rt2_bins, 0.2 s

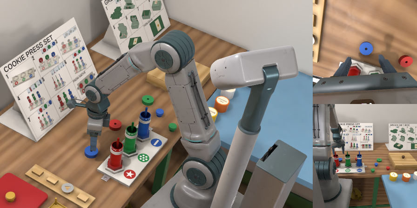R 464 41 82, -1 -1 -100, 57 -82 0, 74. Base. Camera -344 1019 1367, 39 -65 -65, -78 -61 13

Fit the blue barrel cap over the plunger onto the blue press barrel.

0 134 129 116 129 127 135 83 128 128 128
